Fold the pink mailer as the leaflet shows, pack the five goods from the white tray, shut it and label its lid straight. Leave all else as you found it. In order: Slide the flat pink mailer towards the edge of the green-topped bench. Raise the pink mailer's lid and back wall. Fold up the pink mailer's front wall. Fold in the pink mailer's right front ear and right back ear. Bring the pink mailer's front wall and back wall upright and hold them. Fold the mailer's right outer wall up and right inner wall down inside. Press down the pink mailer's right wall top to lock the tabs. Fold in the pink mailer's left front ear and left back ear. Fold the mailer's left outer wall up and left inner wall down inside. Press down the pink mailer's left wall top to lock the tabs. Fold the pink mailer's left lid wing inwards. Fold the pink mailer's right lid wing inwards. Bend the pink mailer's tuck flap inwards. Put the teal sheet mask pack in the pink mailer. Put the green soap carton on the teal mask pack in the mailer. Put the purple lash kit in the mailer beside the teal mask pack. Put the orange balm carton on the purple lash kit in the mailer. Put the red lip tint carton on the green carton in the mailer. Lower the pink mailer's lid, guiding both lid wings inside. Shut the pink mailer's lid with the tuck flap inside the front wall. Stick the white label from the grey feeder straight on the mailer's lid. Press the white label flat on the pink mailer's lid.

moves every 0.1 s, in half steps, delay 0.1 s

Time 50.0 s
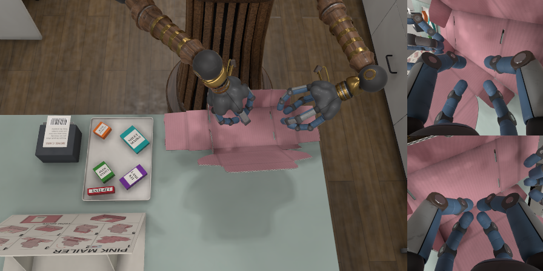C566 R544777388542590490546469417019t500480676i519500676m500519675r481500676e448724476 L584776390422561487531556577051t500535679i535500679m500465679r464500679e607729499

R512538503501502502500t500496502m500505503e543514519 L536490509492510535500
R509536505e536510518 L531492509492510535500
R506536504e531508518 L529494510492510535500
R506528504i501500501e528506516 L526494507494510529500
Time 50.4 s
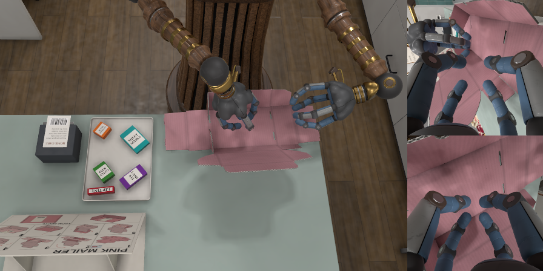C566 R547785388541591490545470416029t500476679i524500678m500524679r476500678e457727480 L591773392408538489519567572051t500535679i535500679m500465679r465500679e607729492

R501516502 L513494505497506517500
R499504503
hold
R499498503
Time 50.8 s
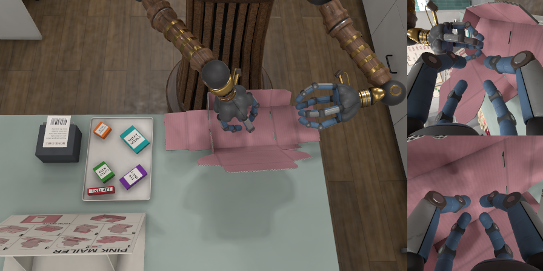C566 R547788388541591490545470416029t500475679i525500679m500525679r476500678e460727482 L594772393404527492514571570051t500535679i535500679m500465679r465500679e607729484

L499500503t500502501i502500501m500498501r498500501
Lt500521505i521500505m500479505r479500505
Lt500553504i558500503m500442503r442500503
Lt500577492i581500492m500419492r417500491
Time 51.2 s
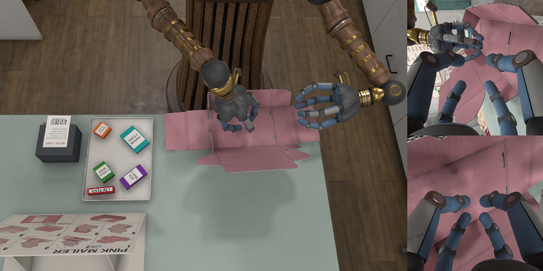C566 R547788388541591490545470416029t500475679i525500679m500525679r476500678e461728482 L594772393404527492514570570072t500547682i545500682m500455682r455500682e607729484

Lt500574480i579500481m500422481r422500481
Lt500551476i555500477m500445477r446500477
Lt500526483i529500484
Lm500488492
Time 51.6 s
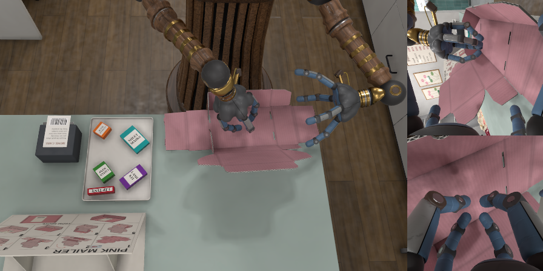C566 R547788388541591490545470416029t500475679i525500679m500525679r476500678e461728482 L594772393404527492514570570195t500625667i631500666m500369666r369500666e607729484

hold
hold
hold
R499526503 L491506500498500505500
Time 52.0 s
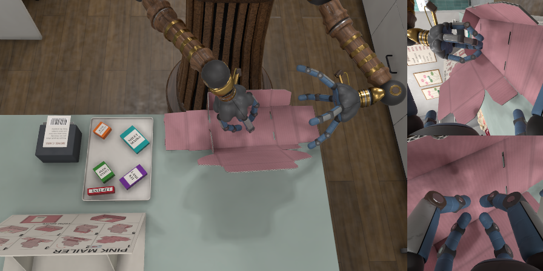C566 R547788388541591490545470416029t500475679i525500679m500525679r476500678e461728482 L594772393404527492514570570195t500636659i638500662m500362662r365500663e607729484

R499550503 L484514499499500512500
R499542503 L473518495500502513500
R499522503 L462514496499502512500
R498516501t500496502 L454508498499500507500
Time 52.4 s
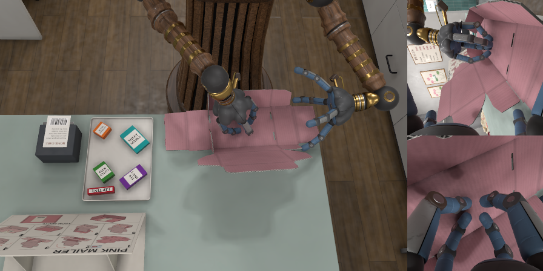C566 R547795388541591490545470416026t500479677i525500679m500525679r477501678e461728482 L589775392402519493509572569195t500637659i638500662m500362662r365500663e607729482

Rr497498502 L453502499
Rt500493504 L454500498r497500498
Rt500492504r496497503 L454498498r496500498
Rt500491505r495497503 L456498497
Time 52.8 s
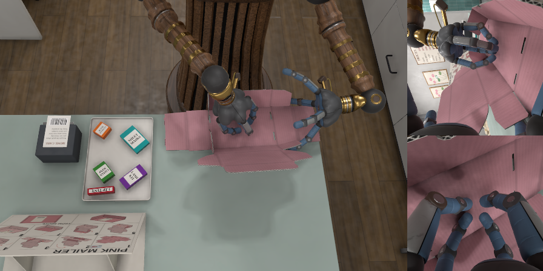C566 R547795388541591490545471416025t500480676i525500679m500525679r478502677e462728482 L579776392402518493508572569195t500637658i638500662m500362662r364500663e606729485

Rt500490505 L454496498
Rt500490505r494497503 L454496498502500499500t500499501r499500499
Rt500489506r493497504 L454496496
Rt500488506r493496504 L454494496502498499500t500499501
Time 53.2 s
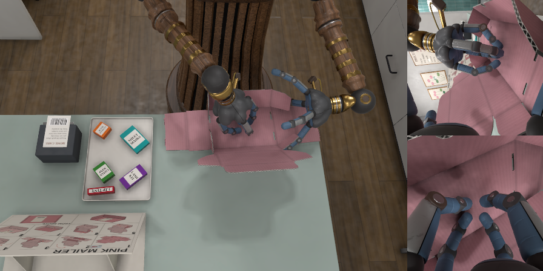C566 R547795388541591490545471416025t500479677i525500679m500525679r478501677e462728482 L570776391402519493509571569195t500637658i638500662m500362662r361500661e606729488

Rt500487506r492496504 L456492497503498496500r499500500
Rt500487506 L463484498504500489500
Rt500486506r491496504 L466474499503500483500i497500502m500503502r501500501
Rt500485507r490496504 L471472501503500483500t500498502i494500503m500506503r504499503
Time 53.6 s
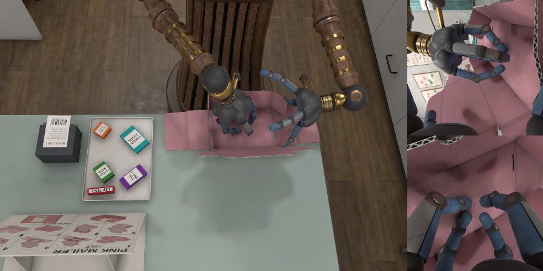C566 R547795388541591490545471416026t500479677i525500679m500525679r478500678e462728482 L562773390404528492514568572195t500639657i638500662m500362662r357501659e606729494

L479478502502502486500
Rt500484507r489497504 L487488502500502491500i495500502m500505502
L494494501500502496500t500494504i495500503m500504503r511499507
Rt500483507 L495498503501502497500
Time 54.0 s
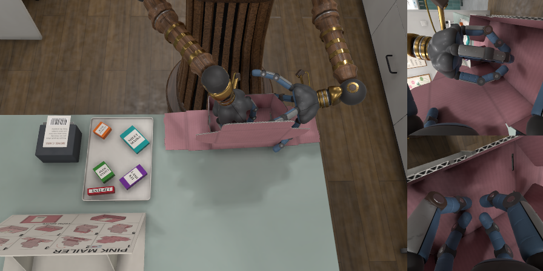C566 R547795388541591490545471416026t500478677i525500679m500525679r477500678e462728482 L560771390407536493520566573195t500638658i631500665m500369665r358501659e607729496

Rt500482507r489497505 L495498503499500498500m499501501
Rr488497505 L495498503499500498500m499501500
Rt500481507 L494498501
L494498501r506500504
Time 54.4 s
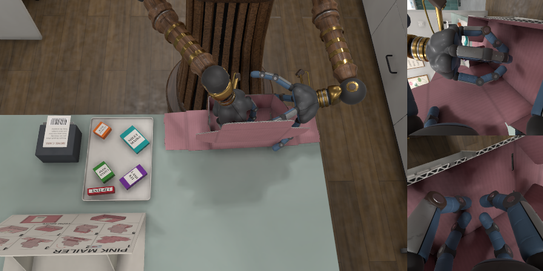C566 R547795388541591490545471416027t500478678i525500679m500525679r477499678e462728482 L560772390408538493521565573195t500634661i628500667m501371667r363501662e607729496

Rt500481508r487498505 L494500501
hold
L495500503
Rt500481507r486499505 L495502503
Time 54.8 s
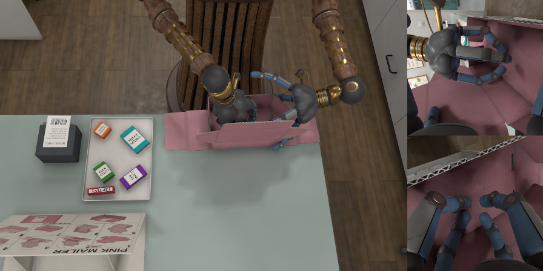C566 R547795388541591490545470416027t500477678i525500679m500525679r476499678e462728482 L560772390408538493522565572195t500634661i628500667m501372667r363500662e607729496

hold
Rt500480507
hold
Rr486500506
hold
Rr485500506 Lr505502503
hold
Rr485501506
hold
Rr484501506
hold
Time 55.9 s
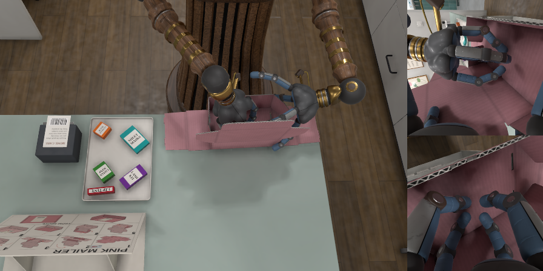C566 R547795388541591490545470416028t500477678i525500679m500525679r476499678e462728482 L560772390408539493522566572195t500633661i628500667m500372667r364501663e607729496

Rr484502506
hold
Rr483502506
hold
hold
Rr483503507 Lt501498501m499500500r503502502
hold
Rr482503507
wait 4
Rr481504507
hold
hold
hold
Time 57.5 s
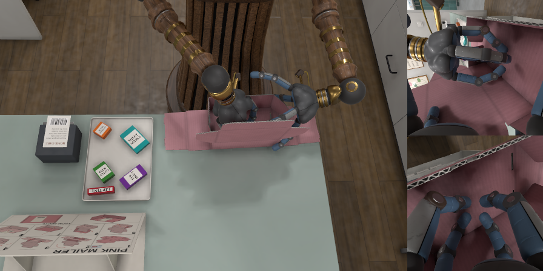C566 R547795388541591490545470416029t500476678i525500679m500525679r476500679e462728482 L560772390408539493522566572195t500633661i628500667m500372667r364501663e607729496

Rt500481506
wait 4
R493476503t500483507r481503507 Lt501499501m500501501r502501502
R486434503499500498500t500479507i504500500m500504500r477502506e482496500
R467416500499500494500t500494501i505500500m500505500r492499500e461492503 Lt501495504i495500502m499505503r507501504
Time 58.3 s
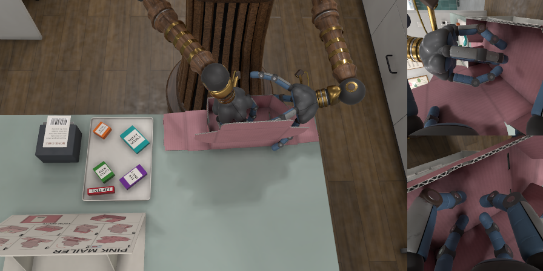C566 R546790388541591490545470416044t500461683i525500679m500525679r461503685e461728482 L559772390408538493522566572195t500632662i628500667m500372667r365501663e607729496

R445418502499498489500t500508496r508498495 Lt501495504i494500502m499505502
R427426500497498486500t500513495r513498495 L499500503t501495504m500505502r507500503
R420432501497498484500r512498496 Lt501496503i496500502m500504502r506500503
R417436503497496484500t500505498e433478526 Lt501496503i496500502m500504502r506501503
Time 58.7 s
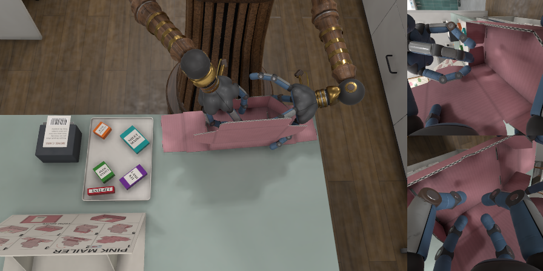C566 R534773388548587488543465417042t500467680i530500679m500529679r466501681e450725484 L559772390408538493521566572195t500628665i623500669m500378670r370501666e607729496

R416444505496496482500e433476530 Lt501495503i494500503m500506503r508501504
R413466513494500478500e428470548 Lt501494503i493500503m500507503r509502504
R411488523494502474500 Lt501494503i493500503m499508503r509502504
R407508532492504470500 Lt501495503i493500503m499507503r509502504
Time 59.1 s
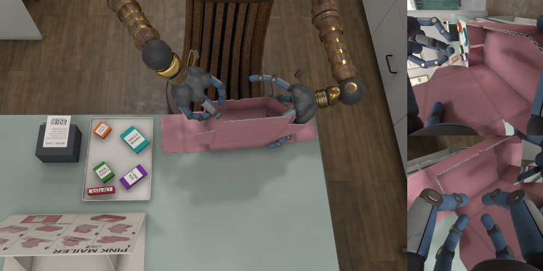C566 R516764389559579486538457418040t500470679i530500679m500529679r470500679e435720493 L559772390408537493521565573195t500624668i616500672m500384673r375501668e607729496

R405524537493506468500 Lt501495503i493500503m499507503r509502504
R404530540492506466500 Lt501486508i484500508m500515507r519503510
R411528536491506469500 Lt501485509i483500508m500515507r520504511
R447518523495504480500e493486537 Lt501488507i487500506m499510505
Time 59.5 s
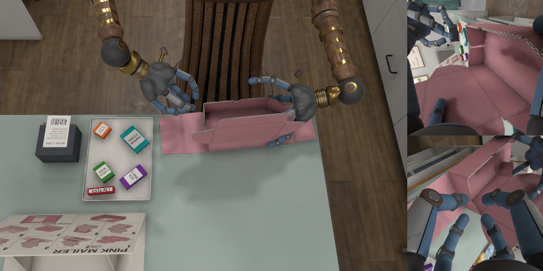C566 R496768397575562478523444420040t500470679i530500679m500529679r470500679e425712511 L559772390408538493521565573195t500619672i605500678m501396678r379500671e607729496

R482506509 Lt501493504i499500502m499498501r514507507
Lt500495502i507500498m499490497r511507505
Lt500496502i510500497m499488496r509507504
R504498503 Lt500496502i510500497m499489497r507506504
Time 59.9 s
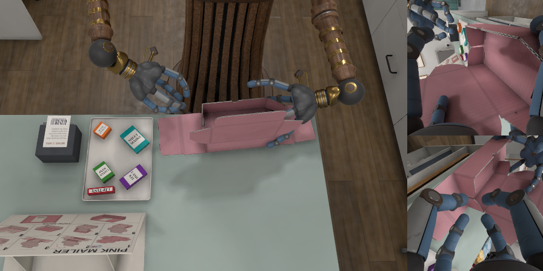C566 R491769398579557477519442421040t500470679i530500679m500529679r470500679e424710516 L559772390408538493521565573195t500619673i601500681m500398680r380497673e606729496

Lt500497501i508500497m500492497r506505503
R503498505 Li506500498r506504503
Li504500498m500496498r506504503
Lt500498501i503500498m499496498
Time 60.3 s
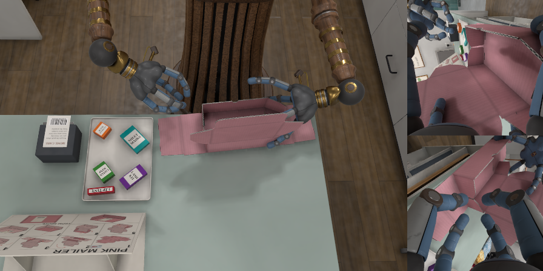C566 R492769399579557477519442421040t500470679i530500679m500529679r470500679e424710517 L559772390408538493521565573195t500619673i611500678m501391678r378497672e607729496

Li503500499
Lm499496499r505503503
Lm499496499
hold
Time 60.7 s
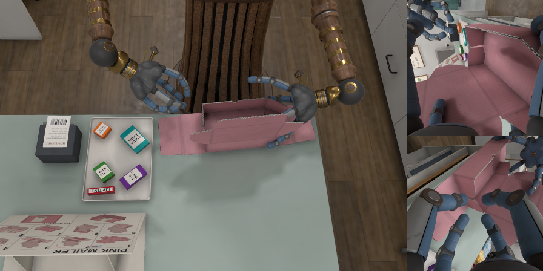C566 R492769399579557477519442421040t500470679i530500679m500529679r470500679e424710517 L559772390408538493521565573195t500619673i614500676m501389677r377498672e607729496

hold
L506498508500506500500t500498501
L511498513500512500500i501500500
L511500514500514500500
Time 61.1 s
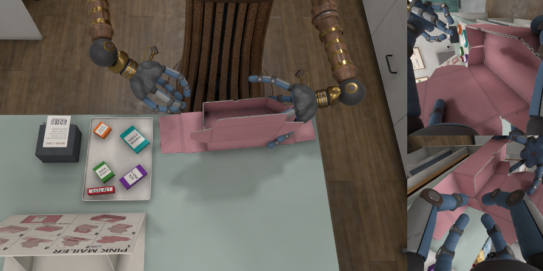C566 R492769399579557477519442421040t500470679i530500679m500529679r470500679e424710517 L560772391407538496523566572195t500619673i614500676m501388677r377498671e606729495

L510500515500512500500
L506498513500508500500
R502498504 L503498505
hold
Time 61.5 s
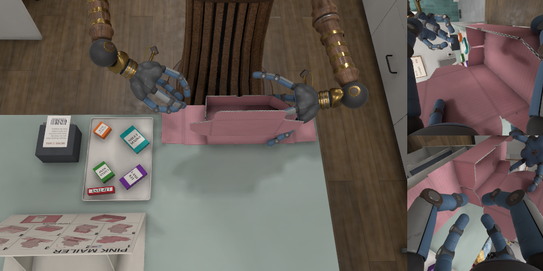C566 R492769399579557477519442421040t500470679i530500679m500529679r470500679e424710517 L561772393407537502528566570195t500619673i615500676m501388677r377498671e606729492

hold
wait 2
L504500503
hold
hold
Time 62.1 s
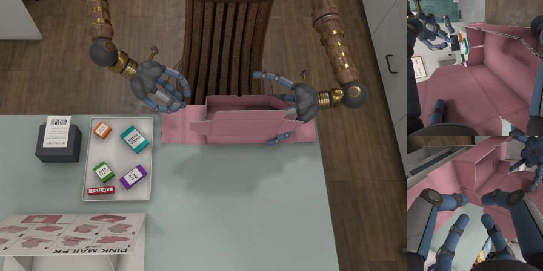C566 R492769399579557477519442421040t500470679i530500679m500529679r470500679e424710517 L561772393407537503528566570195t500619673i615500676m501388677r377498671e606729492

hold
R483524519497506493500
R464550535492512484500
R457560543490516480500
R457558543490516480500
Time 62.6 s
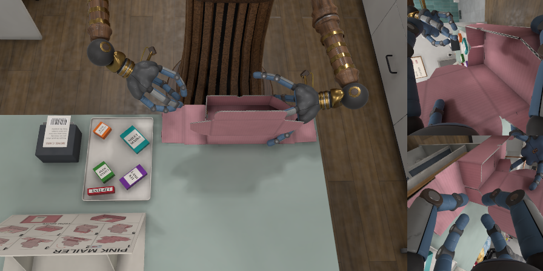C566 R488775402581552472512439422040t500470679i530500679m500530679r470500679e426710522 L561772393407537503528566570195t500619673i615500676m501388677r377498671e606729492

R457558543493516481500
R458558542493516481500
R461560539491514482500e537514509
R462560536492514484500e531516496
